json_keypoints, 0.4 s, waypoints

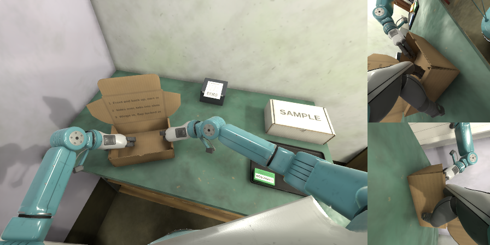R 509 -67 29, 63 14 -76, -3 99 15, 6, tips 15 37 123, 22 58 124, 5 58 124. L 511 144 24, 44 10 -89, 0 99 11, 81, tips 15 1 124, 20 -97 125, 4 -94 126. Base. Head -15 52. Camera 110 -19 615, 60 -16 -79, -26 -97 0
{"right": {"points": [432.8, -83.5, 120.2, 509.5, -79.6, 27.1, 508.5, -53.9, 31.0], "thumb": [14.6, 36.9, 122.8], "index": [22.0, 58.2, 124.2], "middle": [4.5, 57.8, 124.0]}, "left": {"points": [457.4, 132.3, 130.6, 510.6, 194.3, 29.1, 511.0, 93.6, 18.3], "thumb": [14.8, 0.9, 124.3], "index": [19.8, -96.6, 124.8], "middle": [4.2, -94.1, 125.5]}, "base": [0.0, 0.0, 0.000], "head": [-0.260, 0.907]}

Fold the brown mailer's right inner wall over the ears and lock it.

{"right": {"points": [431.5, -71.8, 114.9, 508.6, -76.3, 22.5, 509.1, -56.3, 24.0], "thumb": [14.8, 59.5, 113.9], "index": [20.0, 44.7, 119.3], "middle": [4.5, 44.1, 117.1]}, "left": {"points": [457.1, 132.1, 124.0, 509.9, 195.0, 23.4, 510.4, 96.5, 11.1], "thumb": [15.2, -0.5, 124.6], "index": [21.3, -94.0, 125.4], "middle": [4.2, -93.5, 125.5]}, "base": [0.0, 0.1, 0.000]}
